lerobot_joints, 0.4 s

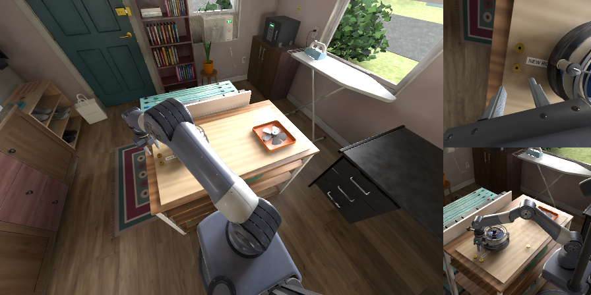R joints -28 61 51 0 68 0, 595 287 163, 0 0 -100, 47 -88 0, 44. Torso joints 578. Base. Head -22 52. Camera 11 127 796, 57 -23 -79, -37 -93 0
{"j1.pos": -28.2, "j2.pos": 60.6, "j3.pos": 50.8, "j4.pos": -0.1, "j5.pos": 68.3, "j6.pos": 0.2, "grip.pos": 40, "t1.pos": 577.8, "forward.pos": 0.0, "left.pos": 0.0, "turn_left.pos": 0.0, "pan.pos": -21.9, "tilt.pos": 52.0}

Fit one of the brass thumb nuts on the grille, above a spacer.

{"j1.pos": -28.3, "j2.pos": 67.0, "j3.pos": 51.4, "j4.pos": -0.1, "j5.pos": 61.3, "j6.pos": 0.1, "grip.pos": 40, "t1.pos": 577.9, "forward.pos": 0.0, "left.pos": 0.0, "turn_left.pos": 0.0, "pan.pos": -21.8, "tilt.pos": 51.8}
